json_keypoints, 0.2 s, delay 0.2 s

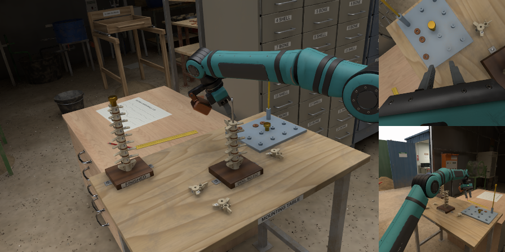R 972 -161 112, -27 -31 -91, -76 65 1, 35. Camera 338 740 605, 62 -66 -43, -76 -65 -10
{"arm": {"points": [1004.7, -123.2, 221.3, 992.9, -178.5, 111.9, 950.8, -142.6, 112.3]}}

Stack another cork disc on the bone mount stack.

{"arm": {"points": [1027.3, -195.1, 159.4, 1003.2, -252.8, 53.3, 967.1, -211.0, 53.2]}}
